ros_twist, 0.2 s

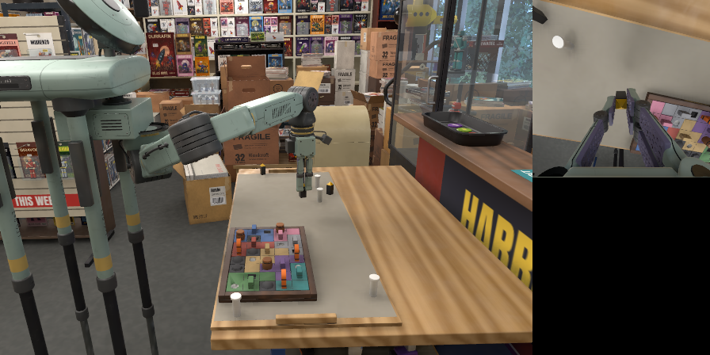R 673 -21 129, 2 0 -100, 20 -98 0, 17. Base. Camera 565 -1132 550, 0 94 -34, 100 -1 -2

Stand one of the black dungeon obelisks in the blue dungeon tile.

twist: {linear: {x: -0.214, y: -0.215, z: -0.039}, angular: {x: -0.03, y: 0.02, z: -0.43}}
gripper: {position: 0.008}
cmd_vel: {linear: {x: 0.000, y: 0.000}, angular: {z: 0.00}}
